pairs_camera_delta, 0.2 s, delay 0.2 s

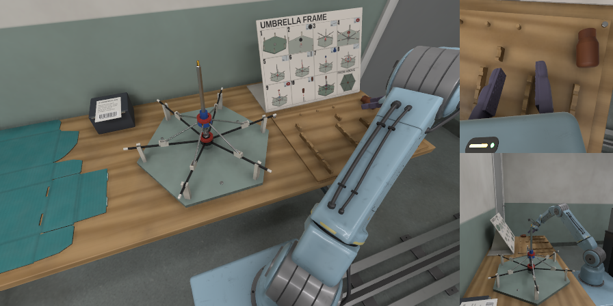R 479 -174 738, -47 -4 88, 79 -46 41, 43. Base. Camera 1267, 0 -66 -75

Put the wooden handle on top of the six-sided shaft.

position x=+78 y=-9 z=+39 rotation rx=+3.0 ry=+3.6 rz=+6.9 | base forward=+0 left=+0 turn_left=+0.0
